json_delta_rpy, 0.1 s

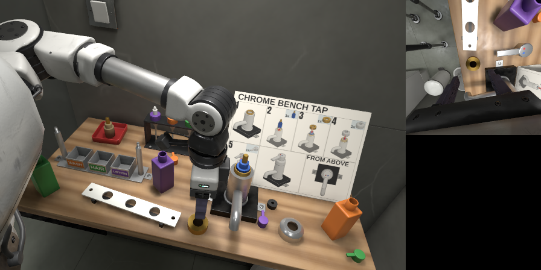R 521 -221 104, 0 0 -100, 99 16 0, 66. Base. Camera 169 -269 557, 77 13 -62, 22 -97 8

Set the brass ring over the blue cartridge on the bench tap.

{"arm": {"position": {"x": -0.9, "y": -0.5, "z": -17.7}, "rotation": {"roll": 0.2, "pitch": -0.1, "yaw": 2.5}}}
